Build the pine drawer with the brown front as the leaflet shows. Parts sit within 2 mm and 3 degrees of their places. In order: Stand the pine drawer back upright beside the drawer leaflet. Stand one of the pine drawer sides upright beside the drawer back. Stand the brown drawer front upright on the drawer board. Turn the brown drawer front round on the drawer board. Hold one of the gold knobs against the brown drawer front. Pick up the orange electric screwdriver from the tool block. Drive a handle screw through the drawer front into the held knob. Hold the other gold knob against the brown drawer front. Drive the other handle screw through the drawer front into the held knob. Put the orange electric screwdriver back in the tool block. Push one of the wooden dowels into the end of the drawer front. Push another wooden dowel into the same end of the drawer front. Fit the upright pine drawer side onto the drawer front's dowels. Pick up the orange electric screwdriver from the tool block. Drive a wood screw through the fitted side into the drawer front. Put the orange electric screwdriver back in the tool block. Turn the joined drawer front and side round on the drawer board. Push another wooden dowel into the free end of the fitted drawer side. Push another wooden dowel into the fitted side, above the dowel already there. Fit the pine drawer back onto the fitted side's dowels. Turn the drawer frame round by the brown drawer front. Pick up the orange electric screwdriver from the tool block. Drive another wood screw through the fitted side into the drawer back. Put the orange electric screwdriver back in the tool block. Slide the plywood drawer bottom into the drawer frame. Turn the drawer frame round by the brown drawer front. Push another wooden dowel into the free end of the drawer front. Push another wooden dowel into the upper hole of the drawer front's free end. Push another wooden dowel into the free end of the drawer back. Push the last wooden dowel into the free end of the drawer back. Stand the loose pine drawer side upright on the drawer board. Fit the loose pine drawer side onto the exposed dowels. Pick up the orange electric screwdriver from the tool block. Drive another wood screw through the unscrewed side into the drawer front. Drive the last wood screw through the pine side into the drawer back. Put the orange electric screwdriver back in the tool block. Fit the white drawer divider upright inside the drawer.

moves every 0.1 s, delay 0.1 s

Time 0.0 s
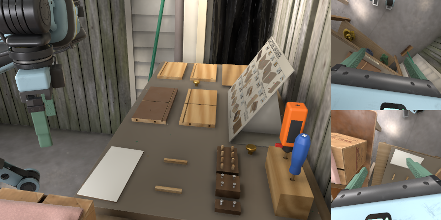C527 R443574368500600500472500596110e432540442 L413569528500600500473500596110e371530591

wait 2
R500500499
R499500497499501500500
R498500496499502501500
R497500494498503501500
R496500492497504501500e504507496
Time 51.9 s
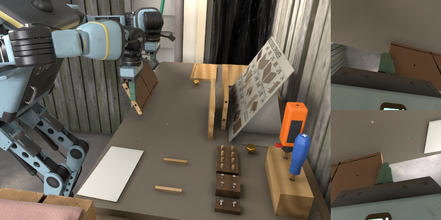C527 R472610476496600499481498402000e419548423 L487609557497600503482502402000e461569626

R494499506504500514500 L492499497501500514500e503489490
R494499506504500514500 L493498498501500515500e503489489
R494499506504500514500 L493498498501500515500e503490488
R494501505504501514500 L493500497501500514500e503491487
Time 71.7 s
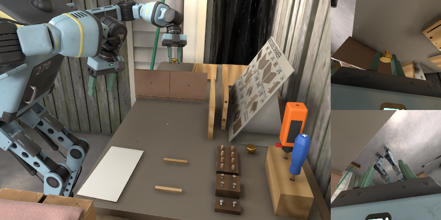C527 R446598466473596508433487427068e404543411 L511603569501586449597512521030e451557645

R515487473490529494500e488488497 L493447484497482517500e502476489
R517488471491529493500e488491495 L495452483497480518500e503479485
R518491469492529493500e489495495 L494462481497479519500e504483486
R519492467493529493500e490496495 L494473481497478520500e503488487
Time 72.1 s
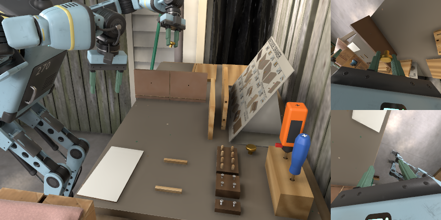C527 R453593455484599503407486465068e399539410 L508582562495583445582536545030e452547641

R520493465494529493500e491498496 L494486482498478522500e504493489
R521493463494529492500 L493494483498479522500e504497491
R522493463495530491500e494506495 L493498483498480522500e504498493
R522492463496530491500e496508495 L493500483499480523500e503498492
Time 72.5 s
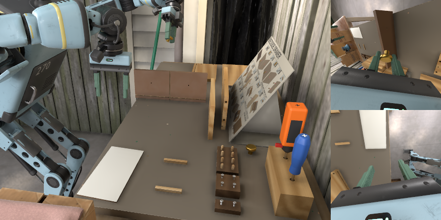C527 R461590439495600498401495509068e395538408 L505576554488579439548558565030e453543636

R521492462497529491500 L493499483500480523500
R521490462498529491500 L493498484500480523500e505506494
R521489463498530491500 L492498485500481524500e506511495
R522489464499529490500 L492500486501482524500e506513495
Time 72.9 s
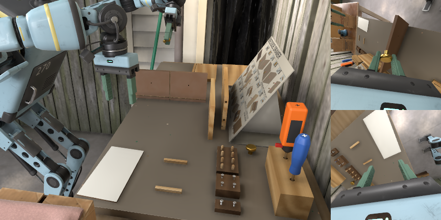C527 R470586423506600495415508552068e394540406 L502576547480573434505568574030e455544633

R521489464500529489500 L493500486502482524500e506515495
R520488464501529489500 L492500486502483525500e506516495
R519486467502529489500 L492500486503484526500e505515494
R518487469502528489500 L492504487503484526500e505517495
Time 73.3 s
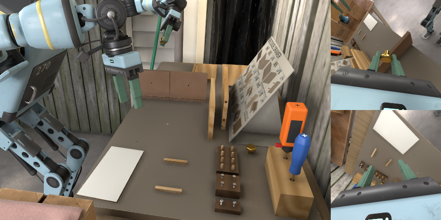C527 R479581407517598490447518583068e394539407 L499576541472566430462559571030e458550631

R517488472503528489500 L492511488504484526500e504516497
R516487474504528488500e501500502 L492517488504485526500e504520496
R515486477505528487500e502498502 L492520488504486526500e503524495
R513488478506528488500e502500501 L492525489505486527500e504528498
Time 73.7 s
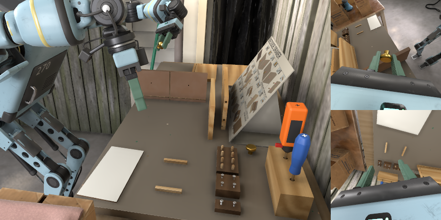C527 R486575395528595485489518598068e396538408 L495581536465558427428533561030e460557629

R512487480506528487500e501498501 L493528490505486527500e502527497
R512487481506527487500 L494525491504489523500e501525497
R511486481507527487500 L497514495502494512500e500515499
R509489484506523489500 L499503499501498503500e500505500
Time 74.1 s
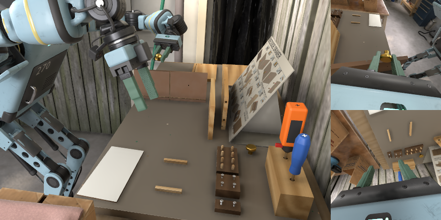C527 R491570386538590480532507594068e396538408 L492592531459549424412501548030e461568628

R505493491503512494500
L500500500
hold
R500501500500500500500
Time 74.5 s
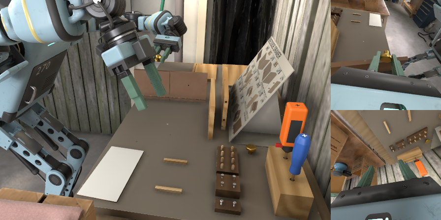C527 R493568383541588477547500588068e397537409 L492592531459550423412500547030e460570627

hold
hold
B502499501
B507495507
B515489516
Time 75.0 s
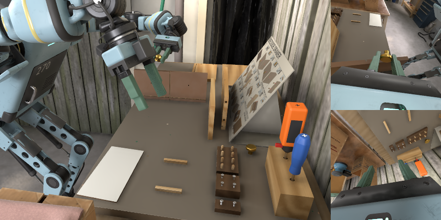C527 R494567383542588477547500588068e398537409 L493592531459550423412501547030e461570627

B524482525
R502502498500500500500 B532476533
B538471539
L501500500500500501500 B542469543
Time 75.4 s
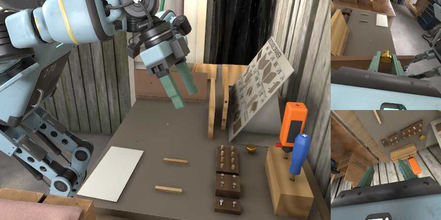C527 R516567385543588481540500592068e414537404 L503592533466550420408501540030e463570626

R501501500 B544468545
B544468545
B541469543
B537472538
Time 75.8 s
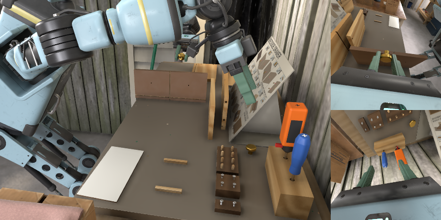C527 R552568391545588487527500596068e448537397 L519592536476549416404500527030e467570624

B531477532
B524482525
B516488517
hold
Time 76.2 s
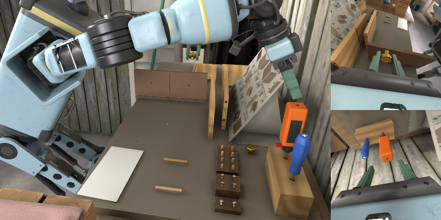C527 R576568399546588491519500598068e474537395 L530592540484549415402500518030e470570622

hold
hold
hold
hold
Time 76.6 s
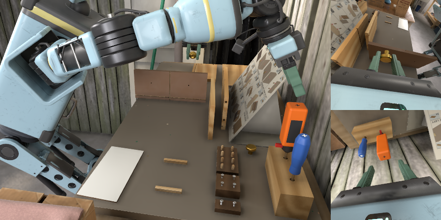C527 R576567399547588491518500598068e477537395 L530592541485549414402500518030e470570622

L501501499
hold
hold
hold
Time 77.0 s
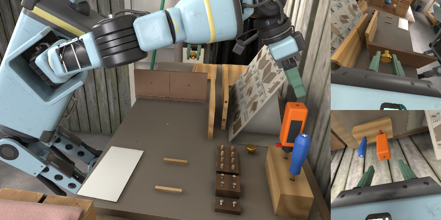C527 R577568399547588491518500598068e477537395 L530592540484549414402500518030e470570622

hold
R496512498500500499500 L500519499
R493521496500501499500 L499537497
R495517496 L499546496500501500500
L499543496
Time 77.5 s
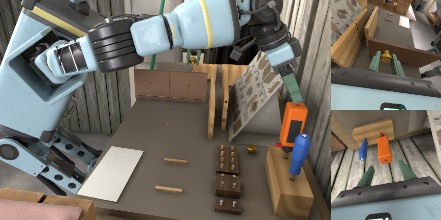C527 R575572398547588491519500598068e475540391 L530600540484549414402500518030e470574622

L498537493e501515495
L497528488e503510494
L497516484
L497506482
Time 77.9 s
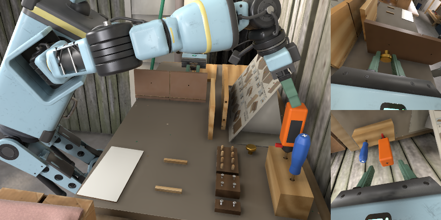C527 R575574398547588491519500598068e475540390 L529615537484549415402500519030e471581619

R500500500 L498500488
hold
hold
L500499501
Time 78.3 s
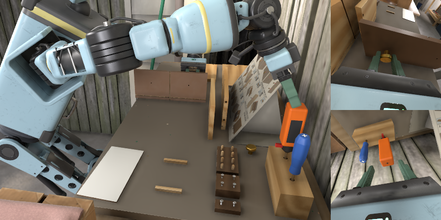C527 R575574398547588491519500598068e475540390 L528617531484550415402500519030e471582618

hold
hold
R501515502499500499500 L498500497
R502529503499500498500 L496501495501500499500
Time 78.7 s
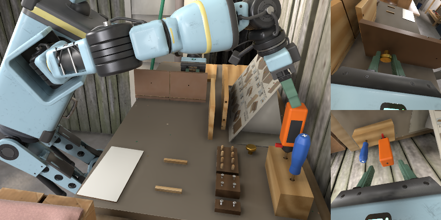C527 R575574398547588491519500598068e475540390 L528617532484550415402500519030e471582618

R508535500 L496502493
R513532498e509508505 L496500493
R513524499 L497500495500499500500
R510516499 L499500497
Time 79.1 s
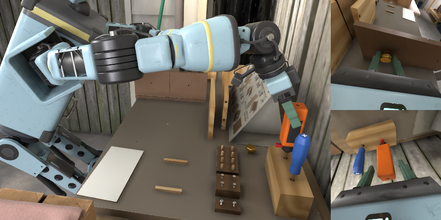C527 R579588398548587490519501598068e476545390 L526617529484551415402501519030e471582618

R507513498 L499500497
R506512498 L500500497
R504507499 L500500498
hold
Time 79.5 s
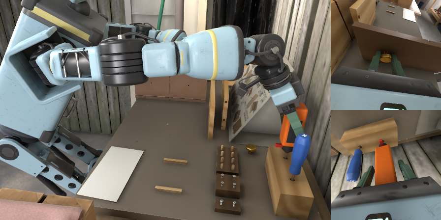C527 R582594397549587490519501598068e479547392 L526617528485551415402501518030e471582618

R500500500
hold
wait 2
R500500500500500500460
R500499500500500500460
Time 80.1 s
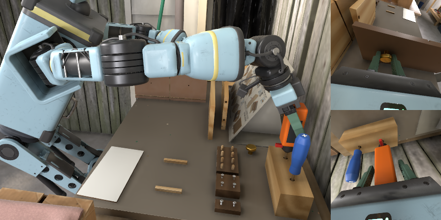C527 R582594397549587490519501598068e479548392 L526617527485551415402501518030e471582618

R500500500500500500460
R500500500500500500460
R500500500499500500490
R500500500499500500490
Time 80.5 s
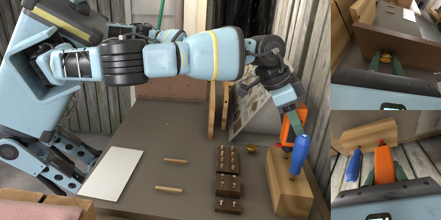C527 R582594398549587490519501598042e479548392 L526617528485551415402501518030e471582618

R500492500500500500490
R500478499 L500501500
R499465500
R499460500
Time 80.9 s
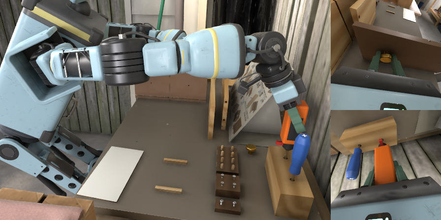C527 R582590397549587490519500598042e479546393 L526617527485551415402501518030e471582618

R499461500
R500463499e502484510
R500472500e502486509
R500485500
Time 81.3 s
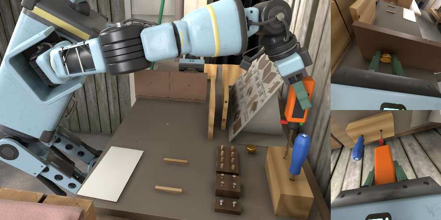C527 R582574397549587490519501598042e480541396 L526618527485551415402501518030e471582618

hold
hold
hold
R499499501
R498487500
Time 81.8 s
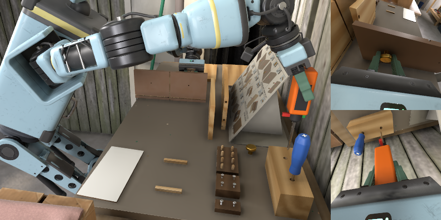C527 R582571397549587490519501598042e480539397 L526618527485551415402501518030e471582618

R496465499
R486460497502499502500
R470479493505497506500
R457499486507496507500
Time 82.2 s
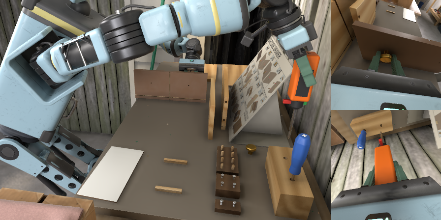C527 R580560397548587491518500598042e480535399 L526618528485551415402501518030e471582618

R452508482506496505500e466521457
R449507480504497502500e465530456
R449502478e464531462 L500500500
R449496478500500499500
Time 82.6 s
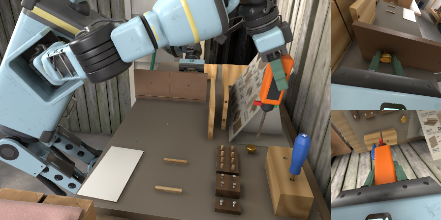C527 R560561390542591501513493599042e467542383 L526618527485551415402501518030e471582618

R449494477498501498500
R449493477497503497500
R450495476496504496500
R464507478496504496500
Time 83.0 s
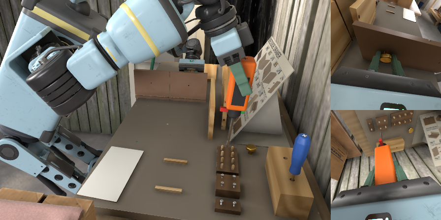C527 R538559381545589498515495599042e450552371 L526618527485551415402501518030e471582618

R486528481496503498500
R507544486497502499500
R520548492
R520543496500500500500
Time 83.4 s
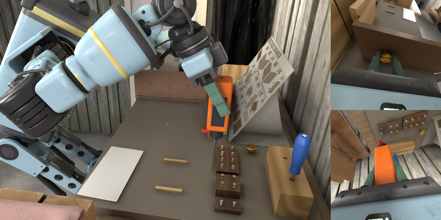C527 R531569373548587491519500598042e439560366 L526618527485551415402501518030e471582618

R512537499
R505525499
R501511500
hold
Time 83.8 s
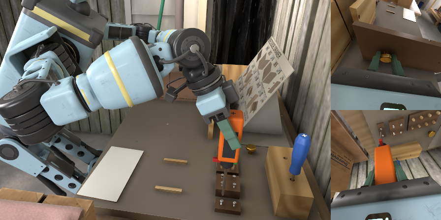C527 R537585371548587491519500598042e439563366 L526618527485551415402501518030e471582618

hold
hold
hold
R499501500
R499504501
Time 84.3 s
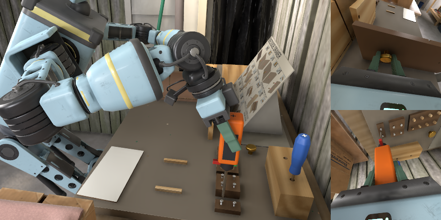C527 R537586371548587491519500598042e439563366 L526618527485551415402501518030e471582618

R499505501501500500500
R499503501
R499501500
R500500500
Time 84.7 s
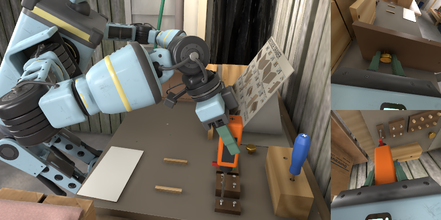C527 R536588372548587492519499598042e438563366 L526618527485551415402501518030e471582618

hold
hold
R499500500
R499501500
R499502500
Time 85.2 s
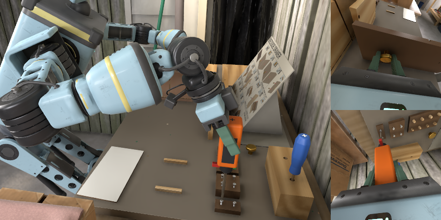C527 R536588372548587492519499598042e438563366 L526618527485551415402501518030e471582618

R500503500
R500503500
R500503500
R499504500
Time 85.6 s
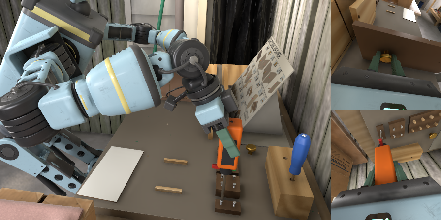C527 R536589372548587492519499598042e437564365 L526618527485551415402501518030e471582618

R499506500500500500500
hold
hold
R501506499
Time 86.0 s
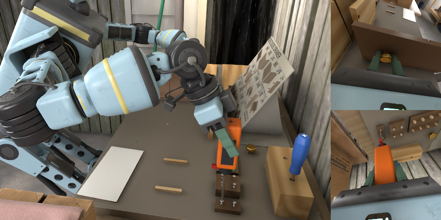C527 R536589372549587491519499598042e437564365 L526618528485551415402501518030e471582618

hold
hold
hold
hold
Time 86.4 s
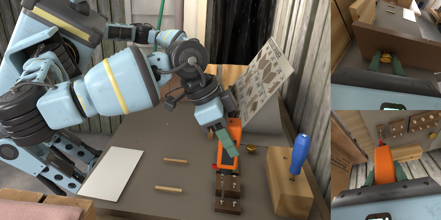C527 R536589372549587491519499598042e437564365 L526618528485551415402501518030e471582618

hold
hold
hold
hold
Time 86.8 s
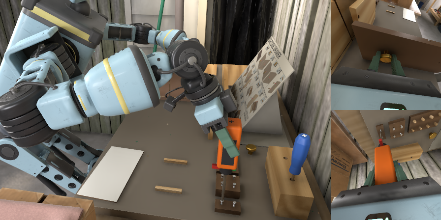C527 R536589372549587491519499598042e437564365 L526618528485551415402501518030e471582618

hold
hold
R500503500
R500499500
